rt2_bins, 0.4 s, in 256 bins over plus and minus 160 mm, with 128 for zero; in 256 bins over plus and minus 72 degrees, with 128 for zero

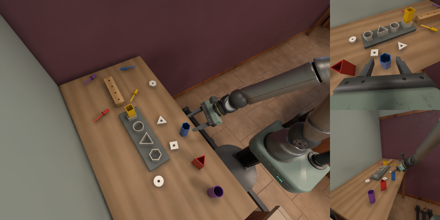R 408 -313 119, 72 -24 -65, -31 -95 0, 63. Base. Camera 731 -121 788, -32 -40 -86, -84 53 6

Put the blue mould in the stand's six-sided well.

0 128 128 125 127 129 128 108 128 128 128
